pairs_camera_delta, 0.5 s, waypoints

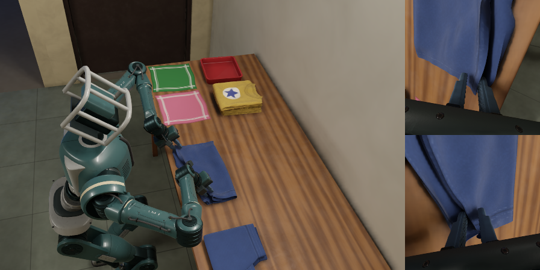R 24 245 1670, 44 45 78, 79 -61 -9, 20. L -120 58 1844, 47 51 72, -84 50 20, 20. Base. Camera 1384, 5 -70 -71

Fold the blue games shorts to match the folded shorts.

R: position x=-9 y=+2 z=-3 rotation rx=-4.0 ry=-5.1 rz=+4.7 | L: position x=-11 y=+2 z=-2 rotation rx=-2.0 ry=-5.3 rz=+5.2 | base forward=+0 left=+0 turn_left=+0.0
